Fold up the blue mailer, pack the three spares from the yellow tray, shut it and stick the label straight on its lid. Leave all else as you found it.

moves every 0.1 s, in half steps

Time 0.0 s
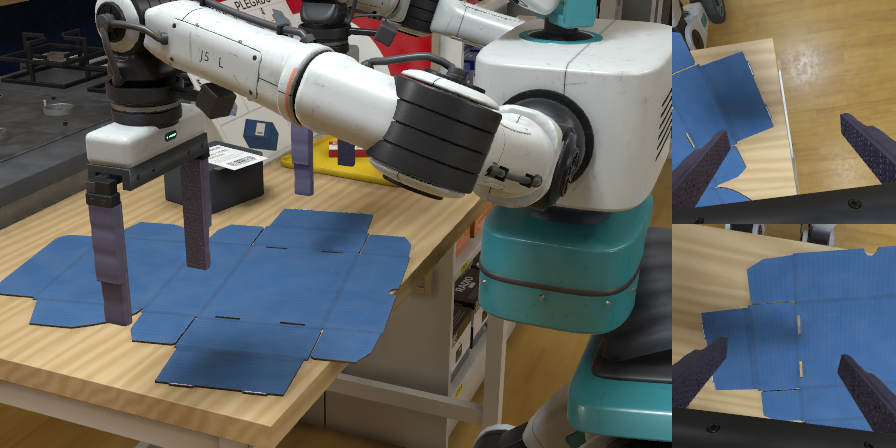C522 R499613566500600500458500409128e534564630 L460608462500600500459500409128e521556422

hold
R500496500 L500496500
R500486500e500486500 L500486500e500486500
R500472500e500470500 L500472500e500472500
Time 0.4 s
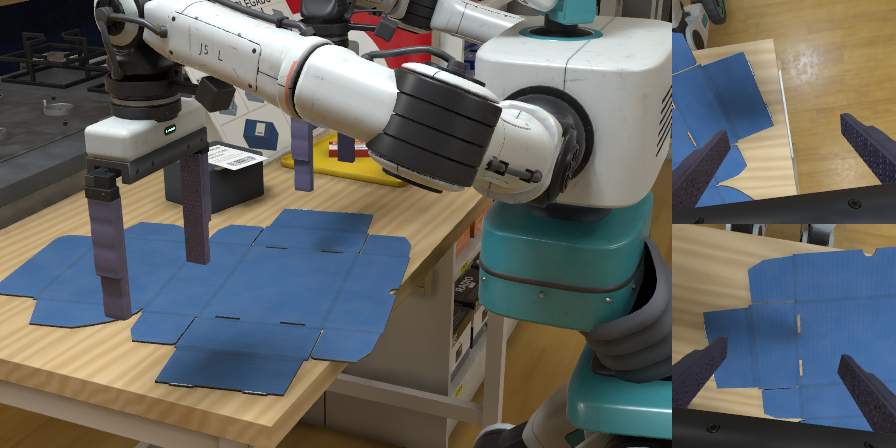C522 R499612566500600500459500409128e534562630 L460606462500600500459500409128e521555422

R500460500e500462500 L500460500e500460500
R500452500e501456498 L500452500e501454503
R500454500e501458498 L500454500e501456503
R500460500e500462500 L500460500e500462500
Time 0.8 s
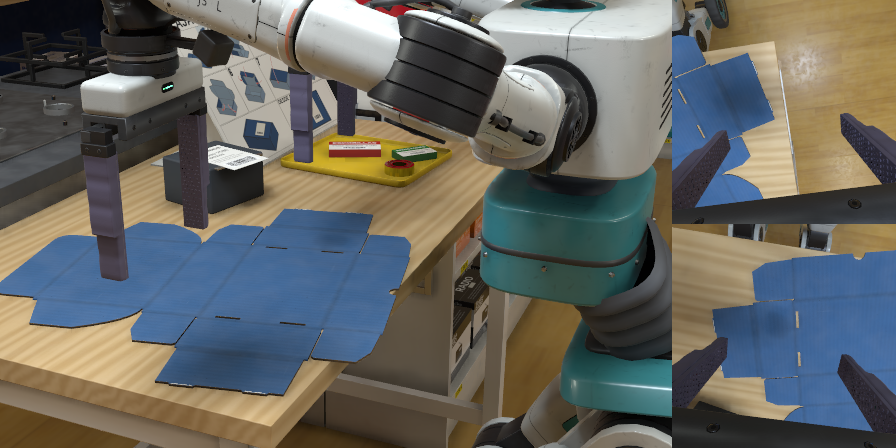C522 R499601566500600500458500409128e534553630 L460595462500600500459500409128e522545423

R500462500e500462500 L500462500e498462499
R500462500e500460500 L500462500e500462500
R500462500e500462500 L500462500e500462500
R500462500e500462500 L500462500e500462500
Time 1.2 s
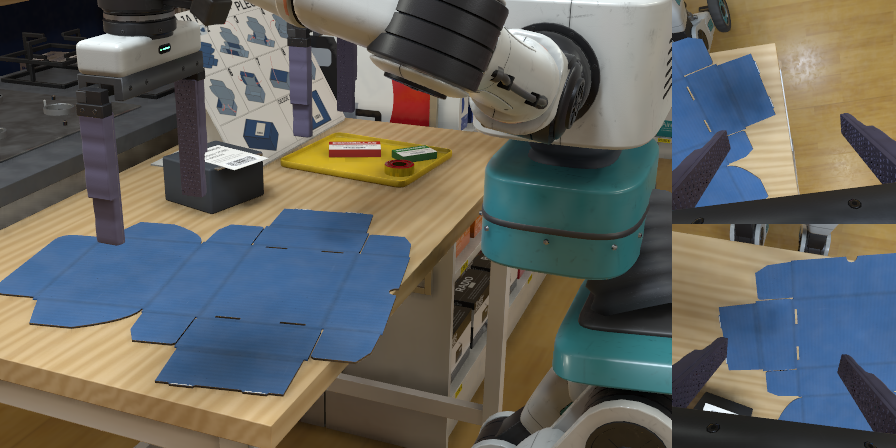C522 R499592566500600500459500409128e534544630 L460586462500600500459500409128e522537423

R500462500e500462500 L500462500e500462500
R500462500e500462500 L500462500e500462500
R500464500e500462500 L500464500e500462500
R500464500e500462500 L500464500e500464500
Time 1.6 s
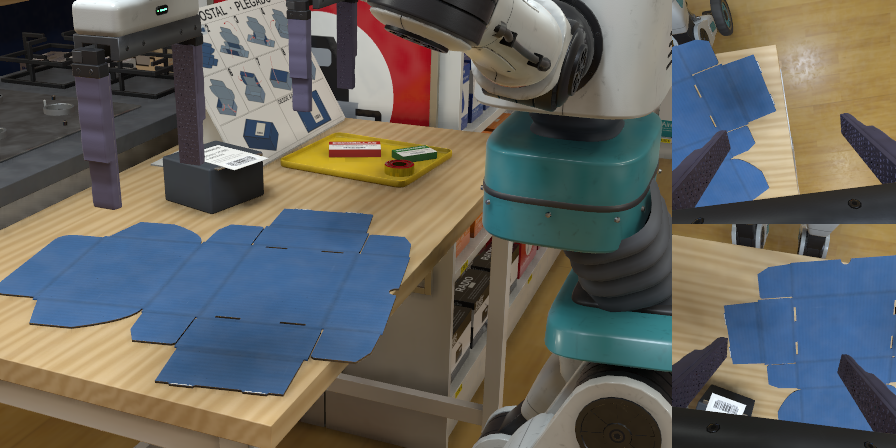C522 R499584566500600500459500409128e534536630 L460578462500600500459500409128e522528423

R500466500e500466500 L500466500e500466500
R500474500e499470502 L500474500e499472497
R500488500e499482502 L500488500e499484497
hold
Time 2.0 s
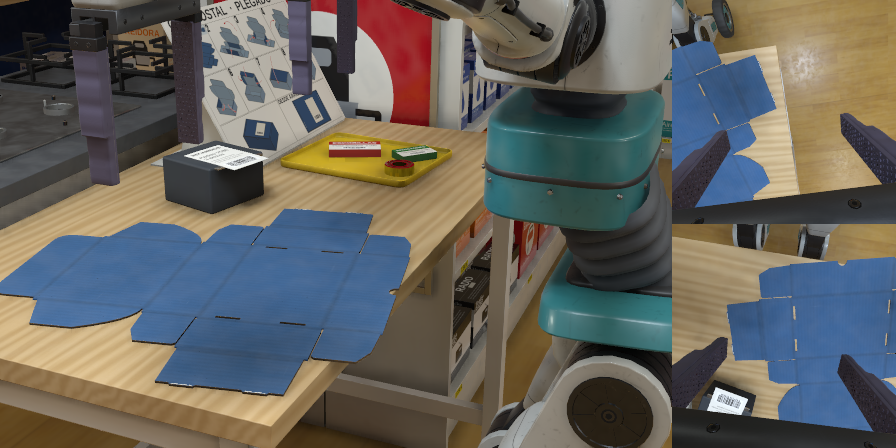C522 R499579566500600500459500409128e534530630 L460574462500600500459500409128e521522422

hold
hold
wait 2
R501500498
R505500493496502499500
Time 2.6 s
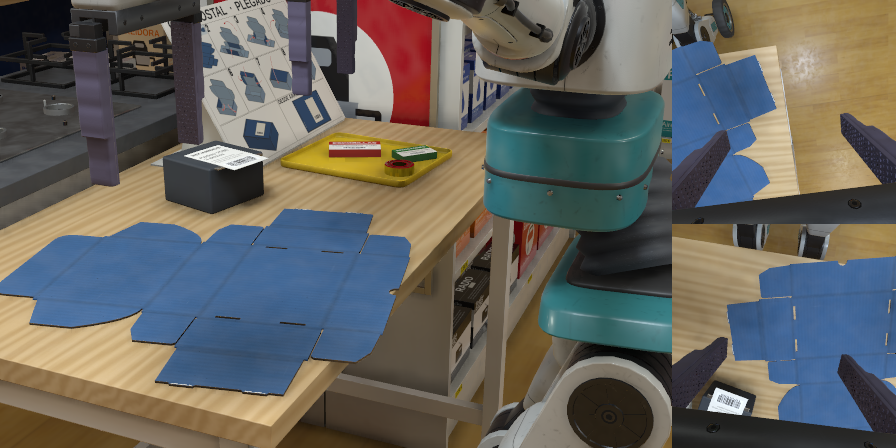C522 R499579566500600500458500409128e534530630 L460574462500600500459500409128e521522422

R509502486493506495500e502498505
R513504477488510493500e502496505
R518504468484512492500e503500508
R525502462479516488500e505502510
